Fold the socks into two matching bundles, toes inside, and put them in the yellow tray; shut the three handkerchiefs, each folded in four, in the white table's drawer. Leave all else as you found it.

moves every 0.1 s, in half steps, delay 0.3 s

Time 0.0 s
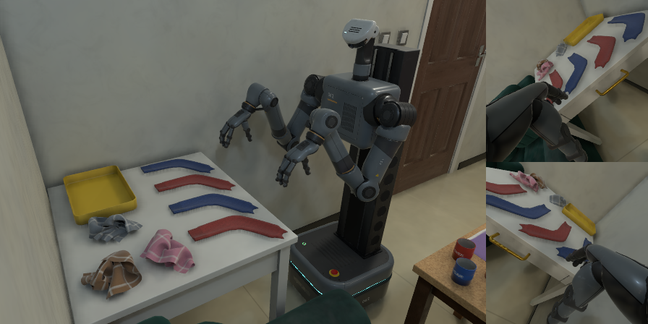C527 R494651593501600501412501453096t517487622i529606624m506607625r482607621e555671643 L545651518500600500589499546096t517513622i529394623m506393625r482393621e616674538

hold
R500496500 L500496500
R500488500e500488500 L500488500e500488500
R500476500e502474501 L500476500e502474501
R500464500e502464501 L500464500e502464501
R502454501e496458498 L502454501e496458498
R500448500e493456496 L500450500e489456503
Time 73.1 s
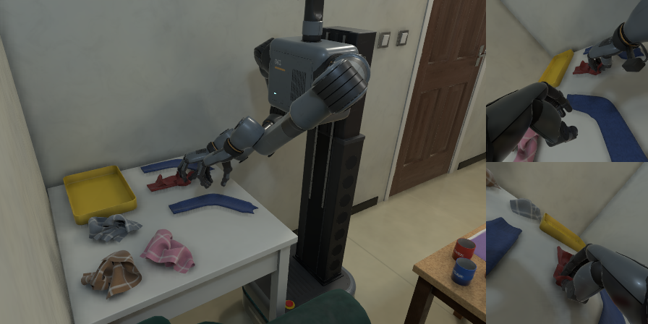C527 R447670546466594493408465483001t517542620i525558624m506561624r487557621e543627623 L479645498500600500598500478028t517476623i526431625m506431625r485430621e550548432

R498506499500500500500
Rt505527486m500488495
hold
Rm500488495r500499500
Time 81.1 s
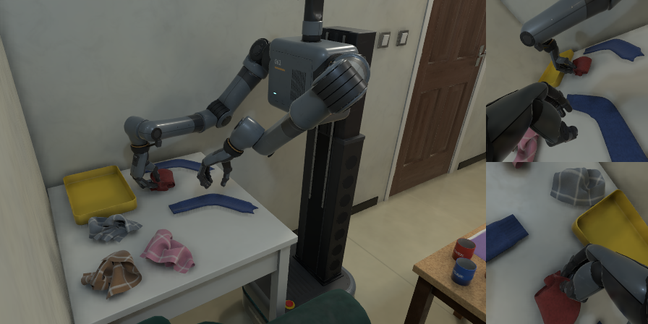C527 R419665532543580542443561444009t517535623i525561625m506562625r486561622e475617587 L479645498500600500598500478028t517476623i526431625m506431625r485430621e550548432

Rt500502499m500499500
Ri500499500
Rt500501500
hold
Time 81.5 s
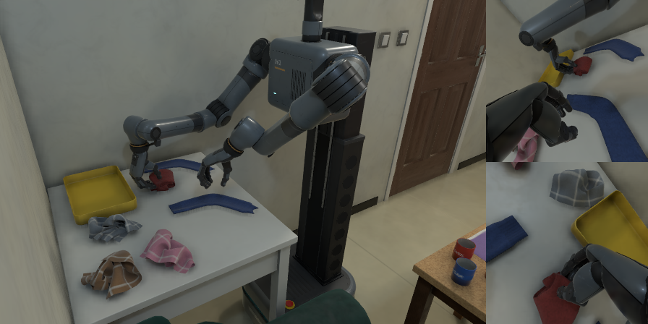C527 R418664532543580542443561444020t517528624i525565625m506565625r486565621e475617586 L479645498500600500598500478028t517476623i526431625m506431625r485430621e550548432

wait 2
R497496498
R493488493
R488480488
R487476487
R490474489495502504500
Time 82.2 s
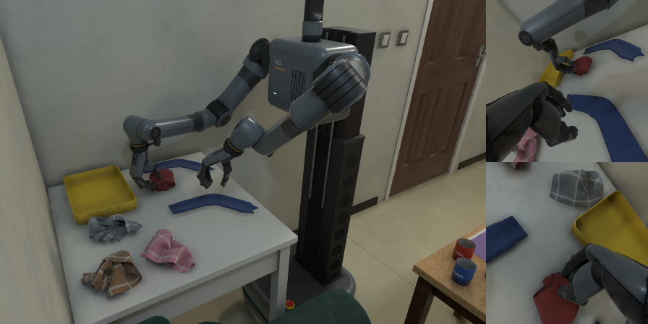C527 R418663532543580542443561444019t517529624i525564625m506564625r486565621e475617586 L479645498500600500598500478028t517476623i526431625m506431625r485430621e550548432

R498474496491504511500
R501474503488506516500
R503474507484508518500
R505476508484510518500
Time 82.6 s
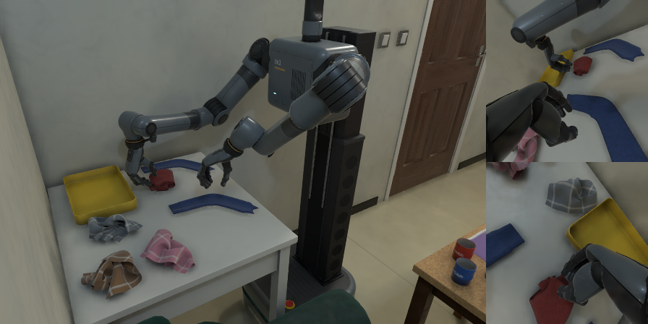C527 R415658529542582540441558443019t517529624i525564625m506564625r486565621e473615585 L479645498500600500598500478028t517476623i526431625m506431625r485430621e550548432

R507480507484510518500
R508482510484510518500
R510482513485510517500
R510486513487506513500
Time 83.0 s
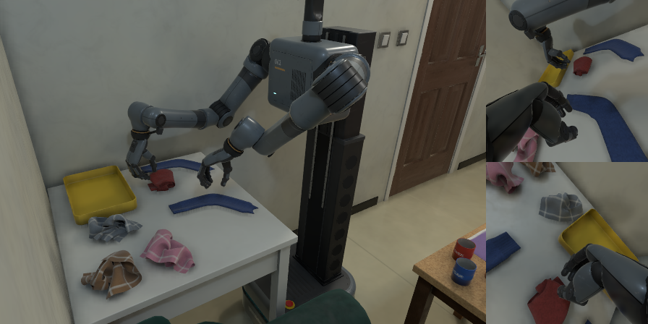C527 R415653530533590529432544442019t517529624i525564625m506564625r486565621e478619590 L479645498500600500598500478028t517476623i526431625m506431625r485430621e550548432

R508490510491504511500
R504496505
hold
R500500500500500500500
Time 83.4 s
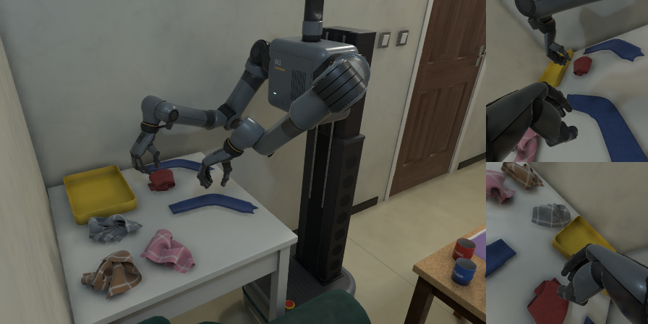C527 R417650532521596516423527442019t517529624i525564625m506564625r486565621e486625598 L479645498500600500598500478028t517476623i526431625m506431625r485430621e550548432

hold
R502500501t500497500i500502500m500503500r500502500
R503502502499502502500t500492500i501508500m500508500r499508500
R504504505497502505500t500486500i501513500m500513500r499511500
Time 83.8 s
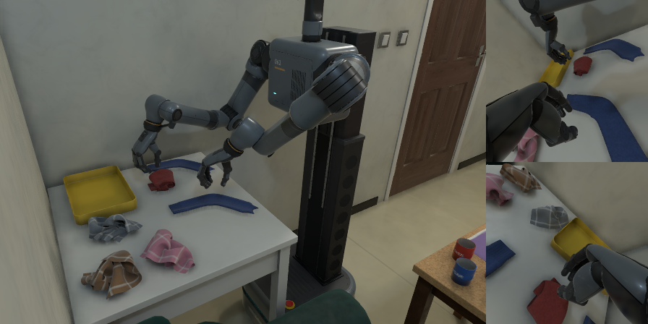C527 R417649532520597515422525443019t517529624i525564625m506564625r486565621e486625598 L479645498500600500598500478028t517476623i526431625m506431625r485430621e550548432

R506504506497502505500t500483500i502517500m500517500r499512500
R507504507497502505500t500482500i502518500m500518500r499514500
R506504506497502505500t500481500i502518500m500518500r498517501
R506506506497502505500t500482500i502517500m500518500r498520500
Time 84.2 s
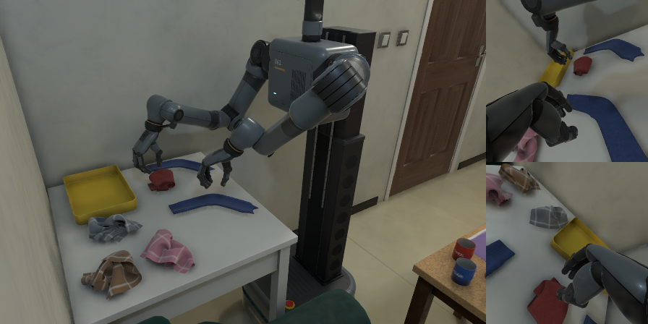C527 R418650533518597514421523443032t517523624i526571625m506571625r485571621e488626600 L479645498500600500598500478028t517476623i526431625m506431625r485430621e550548432

R506506506495502504500t500481498i501514500m500518500r498518500
R506504506495502504500i501510499m500514500r499516499
R505504508497504505500i501507498e511504516
R506504506497504505500t500497499
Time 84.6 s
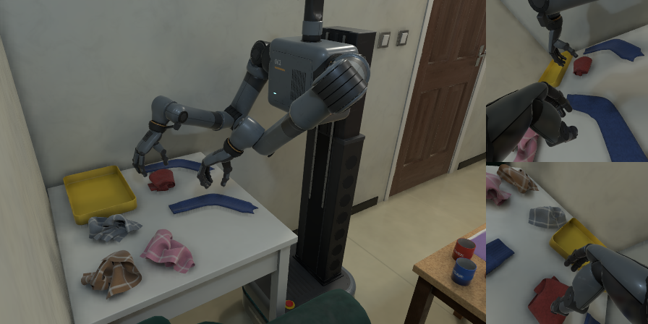C527 R419651534515598511419518444077t517500624i528594625m506594625r483591622e491627602 L479645498500600500598500478028t517476623i526431625m506431625r485430621e550548432

R505506508497502505500
R505506508497502505500
R506504506497502505500
R506504506497502505500
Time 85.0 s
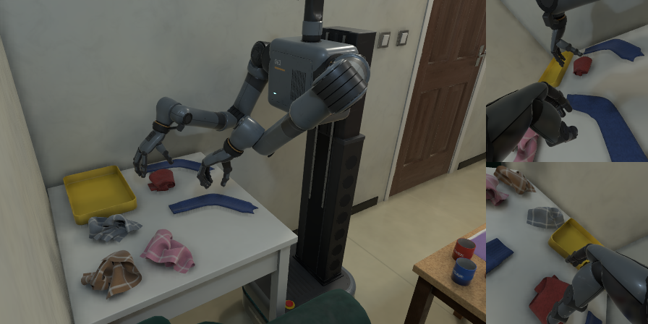C527 R420652535511599508417514445096t517488622i529602625m506607625r482607621e494629605 L479645498500600500598500478028t517476623i526431625m506431625r485430621e550548432

R505506508497502505500
R506506506497502505500
R506504506497504505500
R506504506497504505500
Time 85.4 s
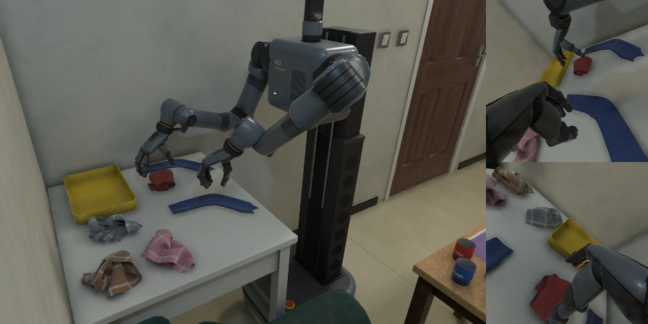C527 R421653537507600505416509446096t517487622i529602625m506607625r482607621e498630608 L479645498500600500598500478028t517476623i526431625m506431625r485430621e550548432

R506504506497502505500
R507506507497502505500
R506506506495502504500
R506506506496502502500
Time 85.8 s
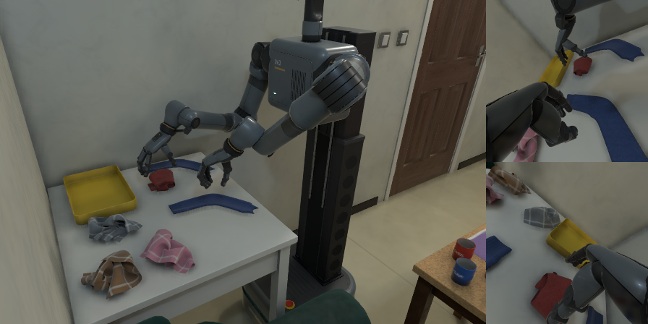C527 R422654538503600503415504448096t517487622i529602625m506607625r482607621e502630610 L479645498500600500598500478028t517476623i526431625m506431625r485430621e550548432

hold
hold
hold
R500508500
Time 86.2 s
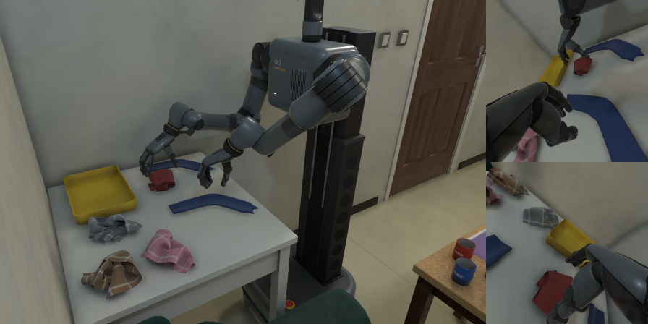C527 R423655539500600500414500449096t517487622i529602625m506607625r482607621e505631612 L479645498500600500598500478028t517476623i526431625m506431625r485430621e550548432

R501518503
R501528503
R500534500
R501536498
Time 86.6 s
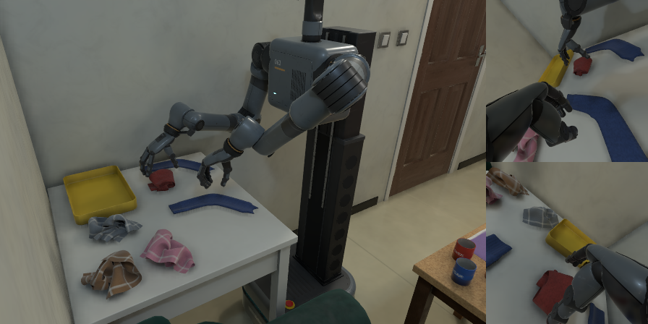C527 R423656539500600500414500449096t517487622i529602625m506607625r482607621e506631612 L479645498500600500598500478028t517476623i526431625m506431625r485430621e550548432

R500536500
R502530501
R502522501501500503500
R499510502
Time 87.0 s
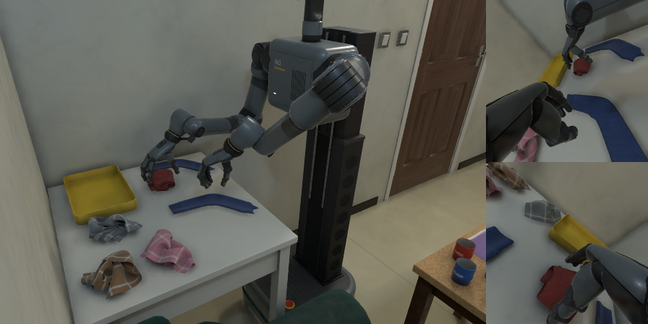C527 R424663539500600500414500449096t517487622i529602625m506607625r482607621e508631612 L479645498500600500598500478028t517476623i526431625m506431625r485430621e550548432

R500504500500500500500
R500500500
hold
hold
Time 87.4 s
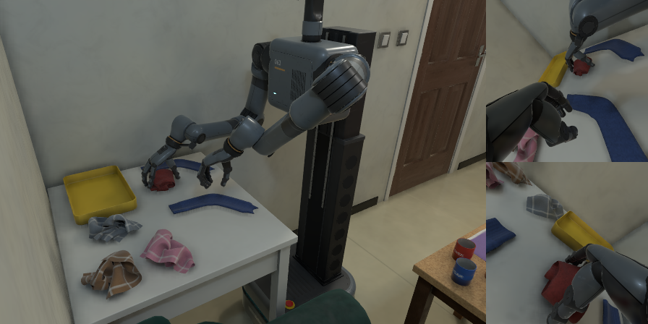C527 R424668540499600500414500449096t517487622i529602625m506607625r482607621e509632613 L479645498500600500598500478028t517476623i526431625m506431625r485430621e550548432

hold
R500504500
R500510500
R500510500
R500506500
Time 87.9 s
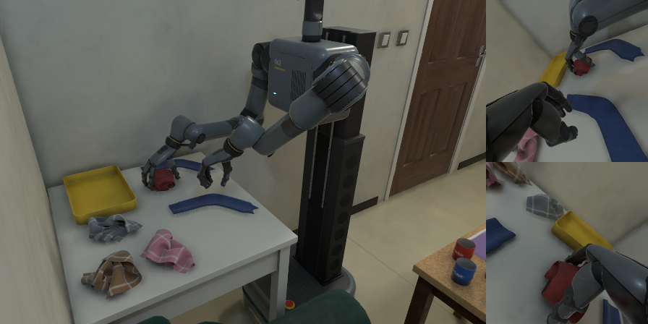C527 R424668540500600500414500449096t517487622i529602625m506607625r482607621e509632612 L479645498500600500598500478028t517476623i526431625m506431625r485430621e550548432

hold
R500502500
R500502500
hold
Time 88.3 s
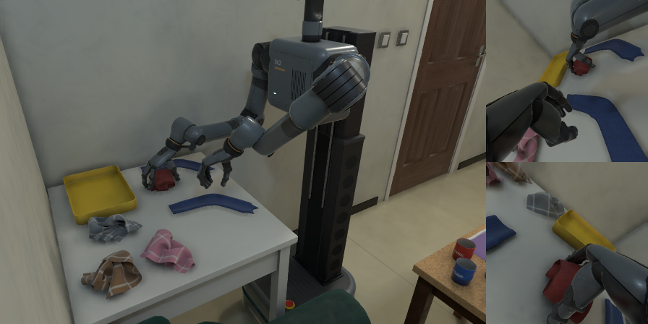C527 R423670540500600500414500449096t517487622i529602625m506607625r482607621e509632612 L479645498500600500598500478028t517476623i526431625m506431625r485430621e550548432

R502502501
hold
R500500500
hold
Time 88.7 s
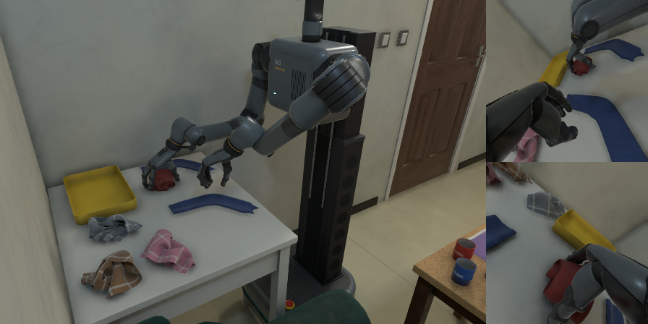C527 R423670540500600500414500449096t517487622i529602625m506607625r482607621e509632612 L479645498500600500598500478028t517476623i526431625m506431625r485430621e550548432

hold
Rt500505502i500497500m500494500r500495500
Rt500511502i499491500m500489500r501489500
Ri499490500m500489500r501488500
Rt500512501m500489500r501489500
Ri499494499m500489500r501488500
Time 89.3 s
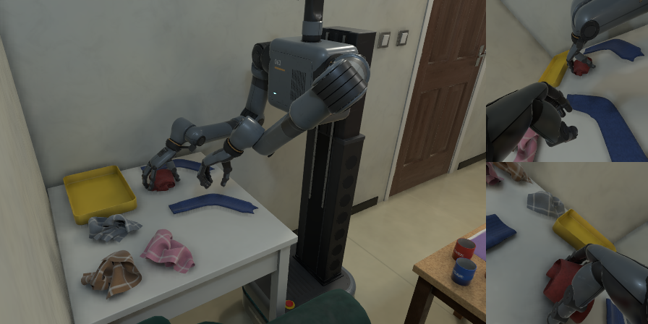C527 R424670540500600500414500449096t517489622i528599626m506605625r482604621e510632612 L479645498500600500598500478028t517476623i526431625m506431625r485430621e550548432

R500502500i499491499m500488500r501488500
Rt500504498i499490499m500488499r501489500
Rt500507499i499489500m500488500r501488500
R500502500t500510500i499488500m500488500r501488500
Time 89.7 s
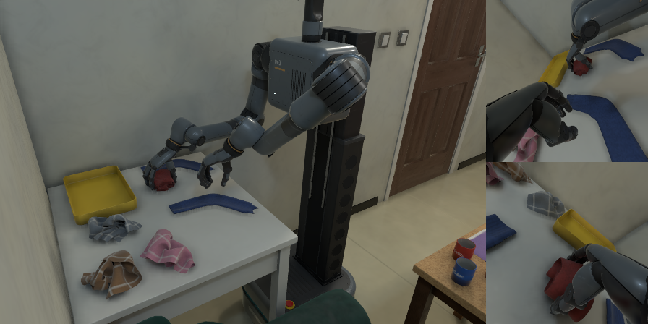C527 R423670540500600500414500449068t517503624i527587625m506588625r484587621e510632612 L479645498500600500598500478028t517476623i526431625m506431625r485430621e550548432

Rt500511500i499490500m500490500r500495500
Rt500512500i500495500m500495500r500495500
R500504500t500511500i500497500m500497500
Rt500500499i500499500m500499500r500495500
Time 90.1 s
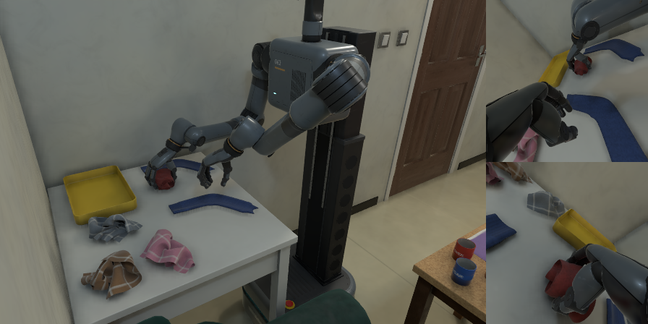C527 R424670540500600500414500449047t517510624i526573625m506574625r485574621e509632612 L479645498500600500598500478028t517476623i526431625m506431625r485430621e550548432

R500502500t501514498i499490498m500494499r501492500
Rt502529493i499482495m500489497r501492500
Rt504538488i498478493m500487496
Rt503528491i499484495m500489497r501494500
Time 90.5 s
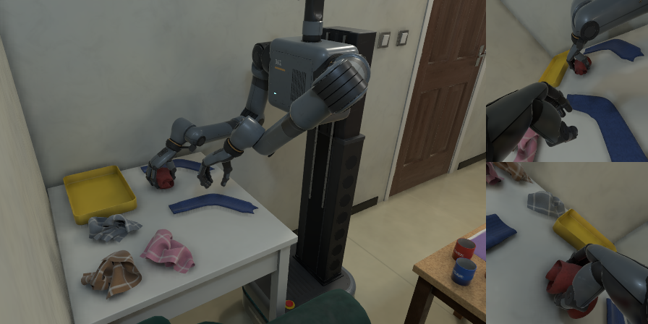C527 R424671540500600500414500449037t517516623i526570624m506571625r485569621e509632612 L479645498500600500598500478028t517476623i526431625m506431625r485430621e550548432

Rt501512497i499490498m500493499r501494500
R500500500t500504500i499493499m500495500r501494500
R500502500t500498501i500496500m500496500r501494499
Rt500493502i500499501m500497501r500494499
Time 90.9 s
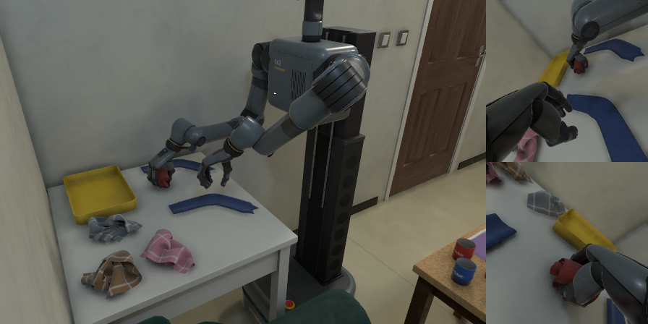C527 R424671540500600500414500449008t518536620i525559622m506562623r486562621e510632612 L479645498500600500598500478028t517476623i526431625m506431625r485430621e550548432

Rt500492502i500500501m500498501
Rr500497500
Rm500499500
Ri500499500
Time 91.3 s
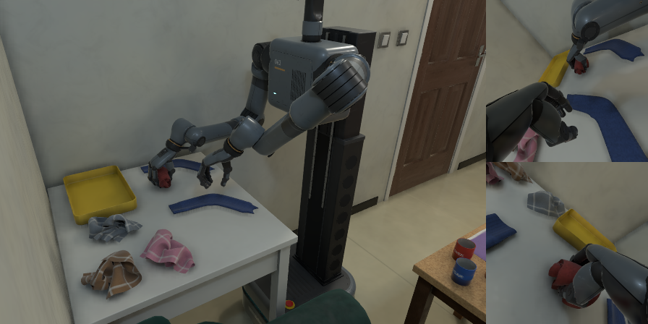C527 R423671539499600500414500449014t517529622i525559624m506560624r487554621e510632612 L479645498500600500598500478028t517476623i526431625m506431625r485430621e550548432

R500496500m500499500r500499500
R502488501
R501476503m500499500
R500464500t500501500i500499500
R498456499
